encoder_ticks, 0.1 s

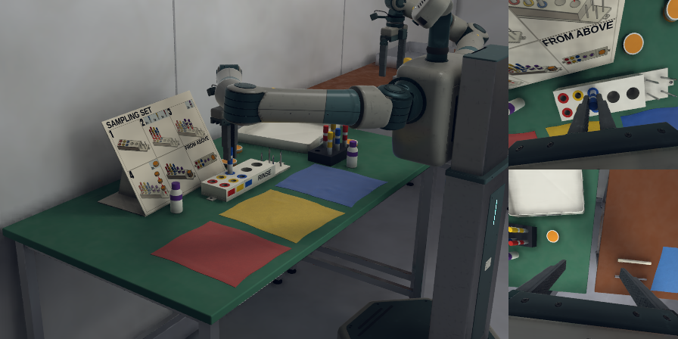R joints 104 76 -73 122 -70 114 -129, 419 -430 259, 0 0 -100, 0 -100 0, 128. L joints 101 58 -99 108 96 -88 49, 565 354 103, -1 0 -100, 0 -100 0, 18. Torso joints 614. Base. Camera -820 2006 899, 57 -73 -36, -79 -62 1
3236,2907,1217,3433,1257,3341,580,128,3196,2713,917,3279,3135,1044,2606,18,614,0,0,2048

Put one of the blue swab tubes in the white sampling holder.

3236,2908,1217,3433,1257,3341,580,128,3183,2714,914,3282,3123,1056,2608,12,614,0,0,2048
